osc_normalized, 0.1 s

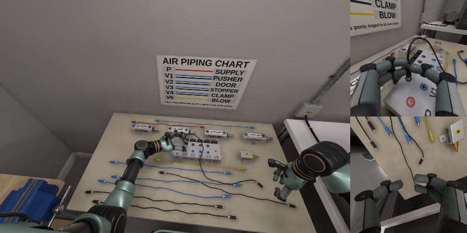R 346 -353 168, 1 0 -100, 91 -41 1, 21, tips 0 -19 129, 12 18 130, -12 18 130. L 571 -7 87, 48 -85 -21, -87 -49 0, 3, tips 0 10 129, 12 -10 130, -12 -11 131. Base. Camera 131 6 763, 66 7 -75, 10 -100 0

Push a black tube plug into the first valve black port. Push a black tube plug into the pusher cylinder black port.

[0.000, 0.000, 0.000, 0.000, 0.000, 0.000, 0.67, 0.000, 0.000, 0.000, 0.000, 0.000, 0.000, 0.000, 0.000, 0.000, 0.017, -0.023, -0.018, 0.000, 0.000, 0.000, 1.00, 0.000, 0.000, 0.000, 0.000, 0.000, 0.000, 0.000, 0.000, 0.000, 0.000, 0.000, 0.000]
